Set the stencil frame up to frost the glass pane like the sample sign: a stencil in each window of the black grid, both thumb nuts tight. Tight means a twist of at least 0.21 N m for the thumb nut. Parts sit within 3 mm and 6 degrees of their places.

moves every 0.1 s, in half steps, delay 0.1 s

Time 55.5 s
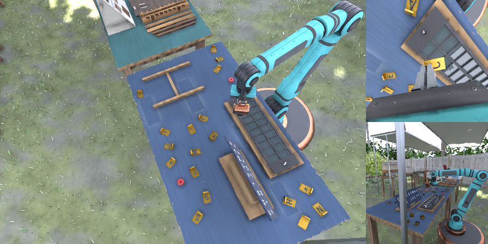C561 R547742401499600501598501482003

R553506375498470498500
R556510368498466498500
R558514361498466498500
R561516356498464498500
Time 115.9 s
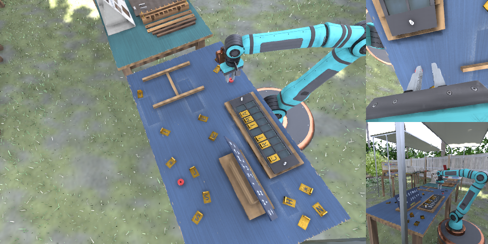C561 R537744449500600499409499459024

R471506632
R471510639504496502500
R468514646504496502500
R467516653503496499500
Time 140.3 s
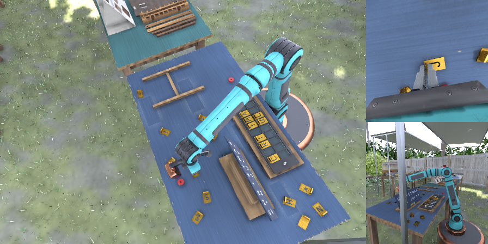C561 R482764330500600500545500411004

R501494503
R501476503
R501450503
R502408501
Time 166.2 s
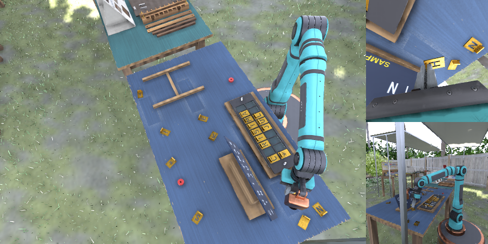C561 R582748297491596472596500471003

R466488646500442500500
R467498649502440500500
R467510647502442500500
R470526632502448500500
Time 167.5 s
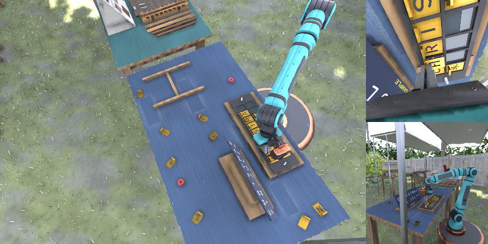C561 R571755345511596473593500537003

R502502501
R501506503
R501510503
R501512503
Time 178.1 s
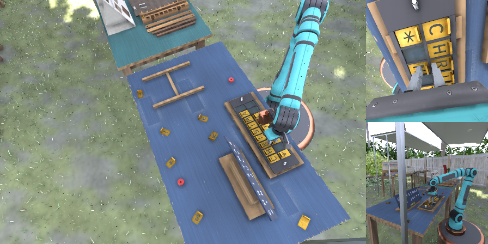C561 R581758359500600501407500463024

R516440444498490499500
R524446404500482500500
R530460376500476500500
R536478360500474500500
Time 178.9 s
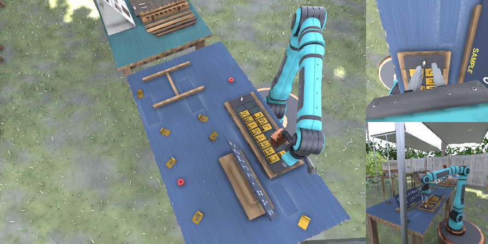C561 R589745324500600501418500443024

R537508355498472499500
R536512356498474499500
R537514355499474499500
R533524367497476500500
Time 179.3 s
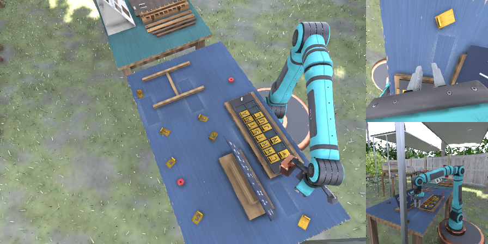C561 R596746297500600501429500430024

R529540385497478500500
R520552419497484500500
R511552456
R503538485
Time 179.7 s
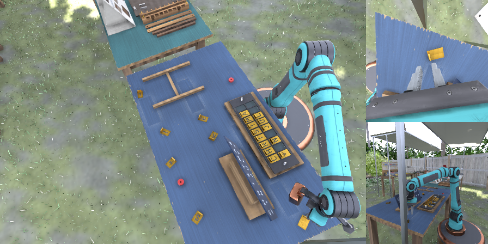C561 R601753275500600500439500420024

R500518500
R500504503500500500500
R500500503
hold
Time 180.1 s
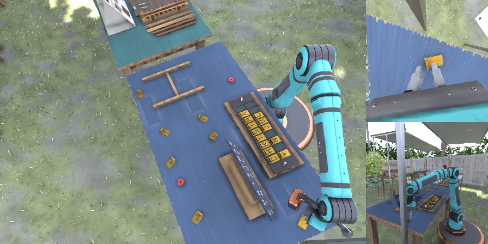C561 R602758273500600500440500420024

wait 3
R500496503
hold
hold
R500508503
R500518503
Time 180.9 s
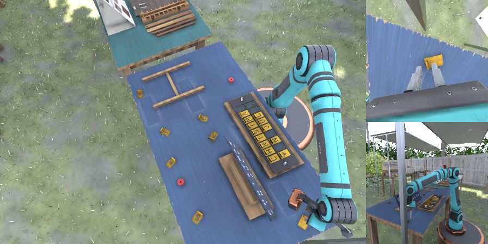C561 R601758273500600500440500420024

R500528503
R500528503
R500518503
hold
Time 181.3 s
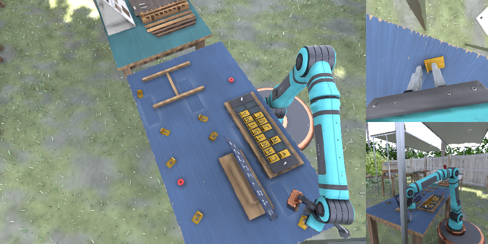C561 R601763273500600500440500420024

hold
hold
R500496503500500500476
hold
hold
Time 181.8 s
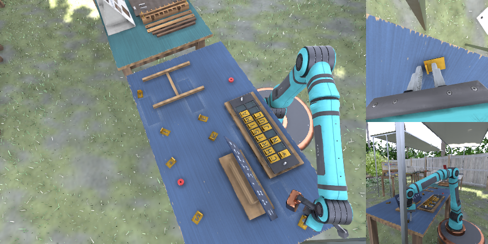C561 R601764273500600500440500420019

hold
R501488502
R501470502
R500440513498492501500
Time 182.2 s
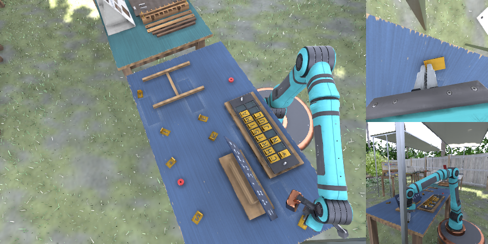C561 R601764273500600500440500420003

R494408529500480500500
R484402563500454500500
R474424602500424500500
R467456633500400500500
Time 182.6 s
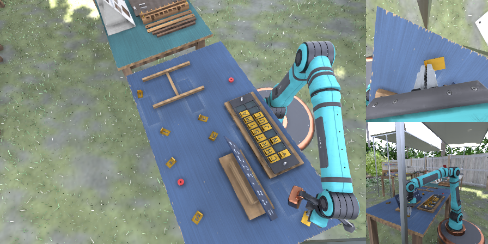C561 R600750277500600500451500413003

R463474648500388500500
R464480650500386500500
R463484649500384500500
R463488648500386502500
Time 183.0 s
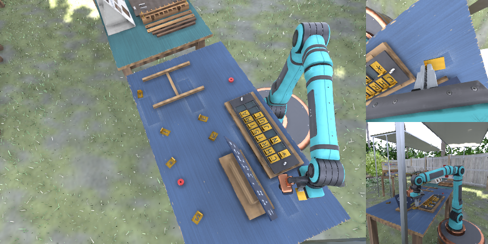C561 R594744302500600500516500401003

R464496647499386502500
R464502644502390501500
R465506642502392501500
R464508637501394502500
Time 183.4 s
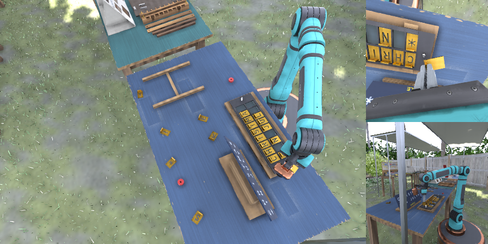C561 R587743329500600499578499437003

R466510636500394500500
R466514633500398500500
R470526621500406500500
R475540602500420502500
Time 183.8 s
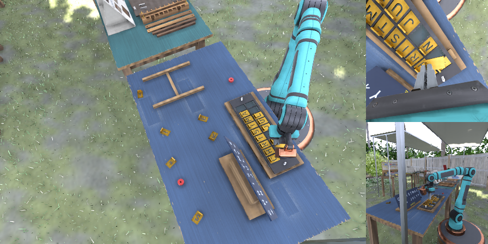C561 R580746354501600499600499499003

R484548566502448502500
R493544533502474501500
R499528508
R500512500
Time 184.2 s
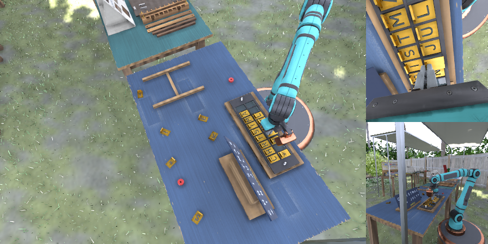C561 R577754368500600500593500537003

hold
hold
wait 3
R503498499
hold
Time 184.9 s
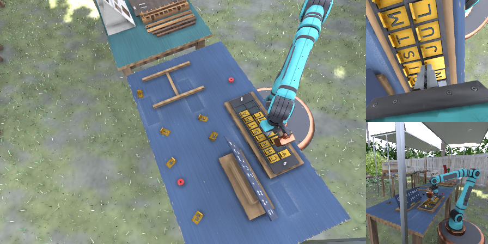C561 R577755368500600500593500537003

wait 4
R502496501
R502500501
R502504501
R502508501
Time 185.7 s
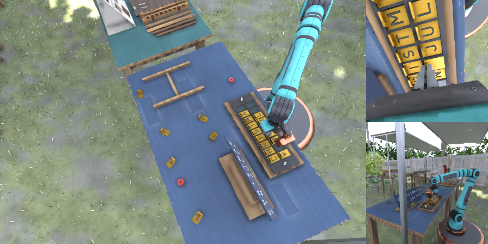C561 R577755368500600500593500537003

R500508500
hold
hold
hold
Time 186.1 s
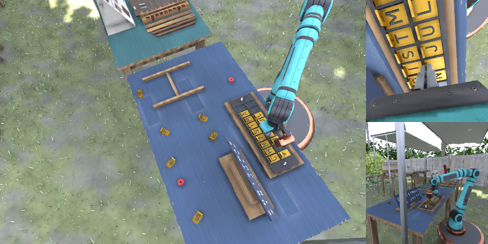C561 R577757368500600500593500537003

R502500501500500500521
hold
hold
R501498503
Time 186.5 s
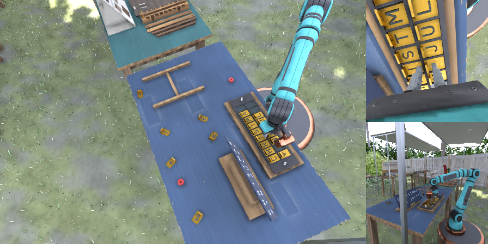C561 R577757368501600500593499537024

R501496503
R501488503
R502476501
R502456501
R502444501
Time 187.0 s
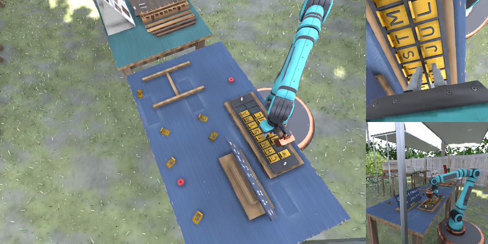C561 R577756368501600500593499537024

R502446501
R502460501
R502478501
hold
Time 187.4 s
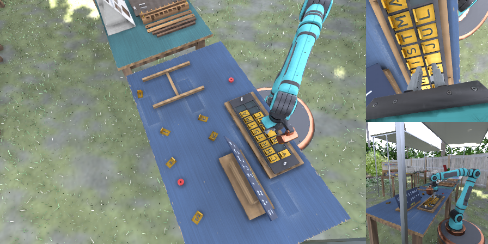C561 R577747368501600500593499537024

hold
hold
B496501500
B484504500
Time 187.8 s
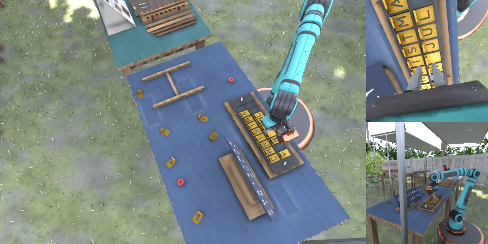C561 R577746368501600500593499537024

B469508500
B456512499
B450514499
B452513500
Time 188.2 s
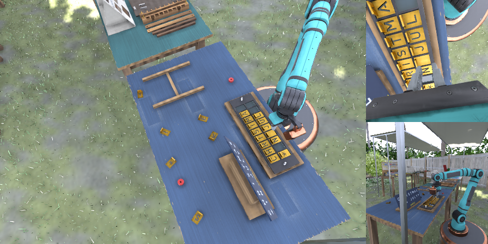C561 R587746372501600500593499537024

B461510500
B476506500
hold
hold
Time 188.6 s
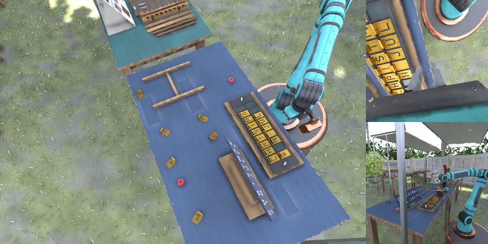C561 R604745379500600500593500537024

hold
hold
hold
R490492492500498500500
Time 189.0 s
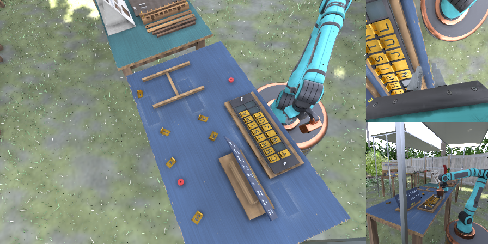C561 R603746379501600500593499537024

R475482477500496500500
R448466453500492500500
R428452433500490500500
R410442420500488500500
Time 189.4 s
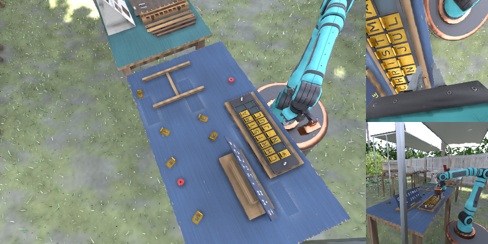C561 R597742373501600500592499540024

R402436415499486502500
R398434412499486502500
R399434411499486502500
R400434411502486501500
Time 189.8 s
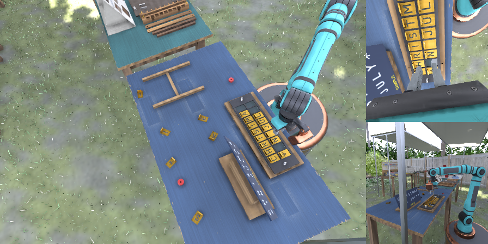C561 R579730357501600500588499548024

R400434412502486501500
R399436411499486502500
R398440411499486502500
R395446408499486502500
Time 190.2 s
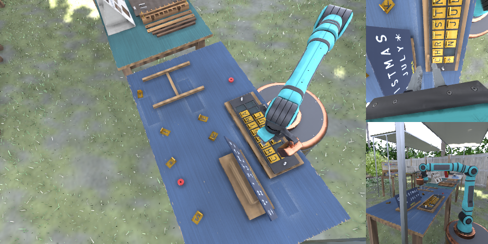C561 R560719341501600500583499555024

R395456406499484502500
R391468405499484502500
R390478404499484502500
R388490403500484500500
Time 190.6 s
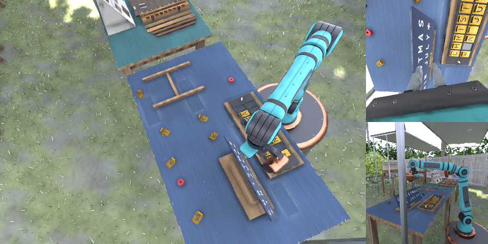C561 R540711323501600500577500563024

R389498402500484500500
R389502402500484503500
R390504403500484503500
R393504406499484501500
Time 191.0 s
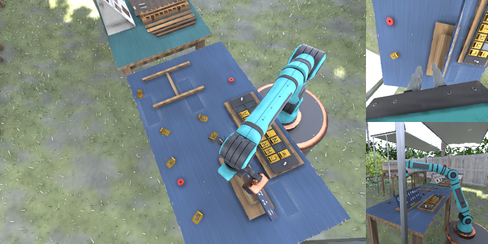C561 R520711305500600500571499571024

R397504408500486500500
R402512414499486501500
R410524419499488501500
R422550432498488501500
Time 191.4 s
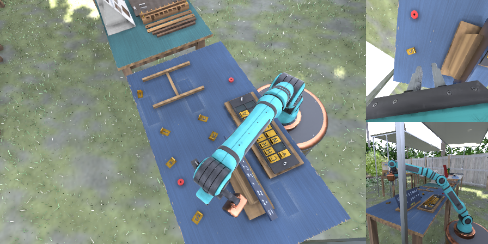C561 R501713288500600500564500577024

R440586448500492500500
R463618468500494500500
R482636486
R496636498
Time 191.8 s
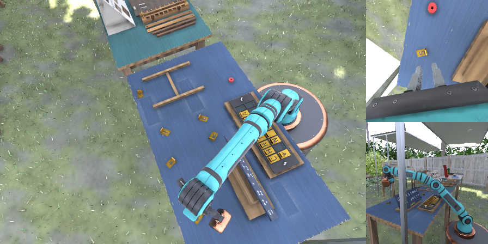C561 R490730278501600500560499580024

R501632502
R502610503
R502582503
R501550502
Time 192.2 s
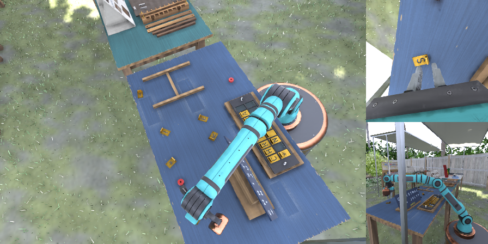C561 R490754278500600500560499580024

hold
R500504503
hold
hold
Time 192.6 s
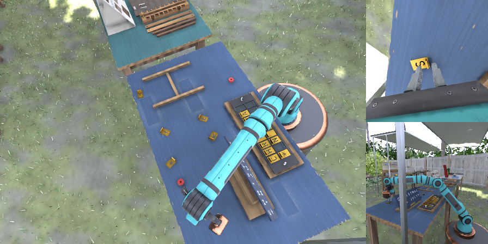C561 R490758278500600500560500580024

hold
hold
hold
R501494504
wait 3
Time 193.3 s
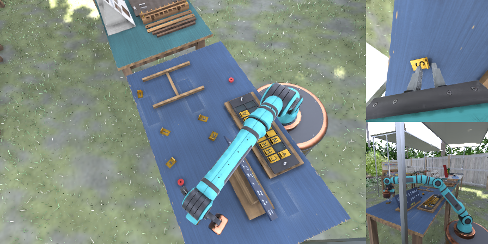C561 R490758278500600500560500580024

R501510502
R501520502
R501528502501500502500
R500526503
R500518503
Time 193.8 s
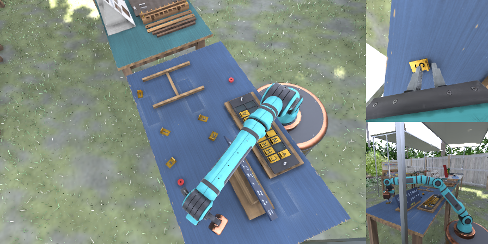C561 R490761278500600500560500580024

hold
hold
hold
R501496502498500501476
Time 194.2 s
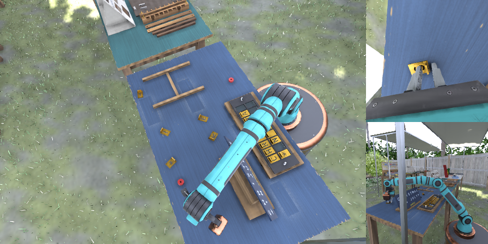C561 R490764278500600501560500580024

hold
hold
hold
hold
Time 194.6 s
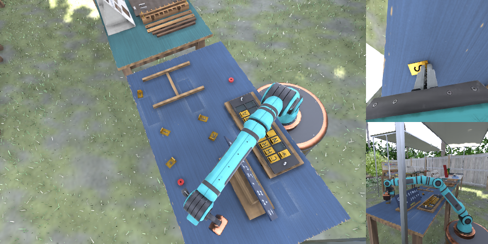C561 R490764278499600500560500580003

hold
R501486504
R501470504
R500440513500506500500
R499410528500516500500
R500404563500540500500
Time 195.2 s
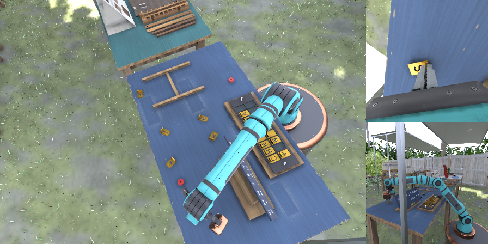C561 R490760279499600500560500580003

R499424604500566500500
R497458636500588500500
R495476651500598500500
R496484653500600500500
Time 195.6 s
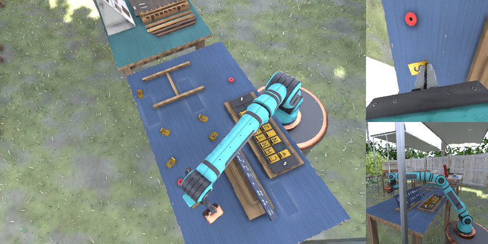C561 R489746295499600500585500553003

R496484654500600500500
R496484653500600500500
R497484654500600500500
R501486652500602500500
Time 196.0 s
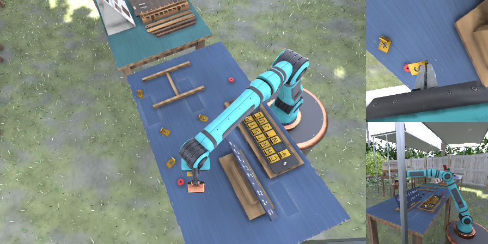C561 R489744323500600500600500491003

R510486652500604502500
R526490648503608501500
R548494641503610501500
R571500631503610500500
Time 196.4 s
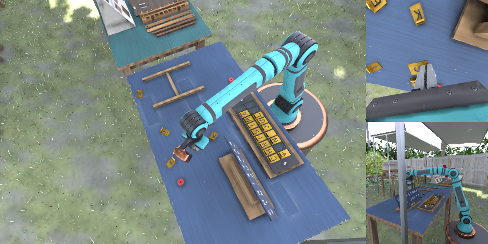C561 R490742350500600500573500431003

R591502619502610501500
R607504608502608501500
R614508603500606500500
R617510598500604500500
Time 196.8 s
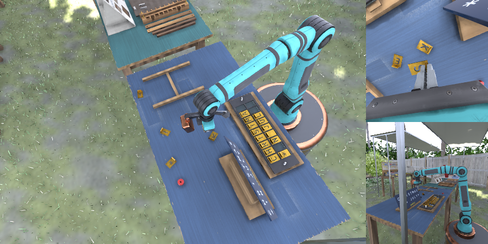C561 R505743373500600500510500401003

R617510598502604500500
R618508599502604500500
R619508599502604499500
R609516592502598499500
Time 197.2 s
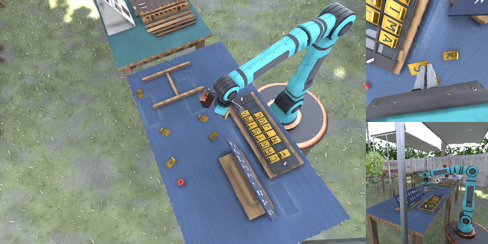C561 R526745392500600500446500416003

R594532579501586499500
R568544556501562498500
R537548531501534498500
R516536512
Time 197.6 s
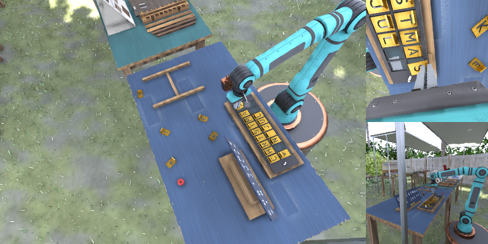C561 R544750407500600500409500457003

R503520503
hold
R502498501
hold
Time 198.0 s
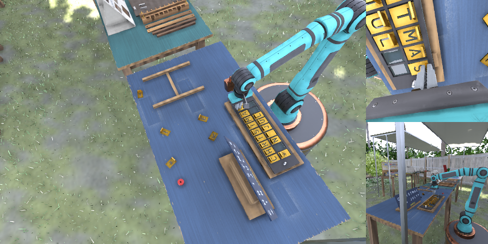C561 R545756408501600500407501462003

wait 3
R502498501
hold
hold
R502500501
R502502501500502500500
R502504501
R502506501
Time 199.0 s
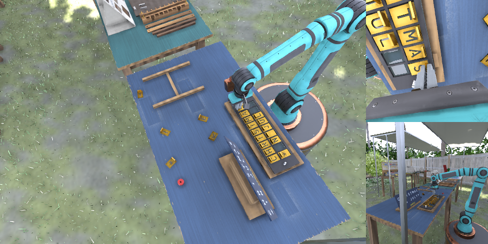C561 R545756408501600500407501462003

R502510501
R502510501
R502508501
hold
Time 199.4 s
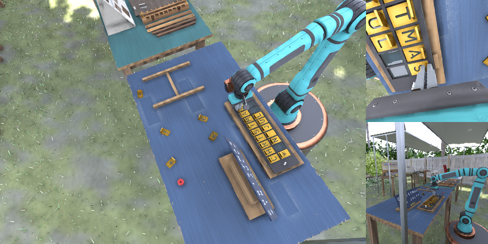C561 R545758408501600500407501463003

hold
R502500501500500500521
hold
hold
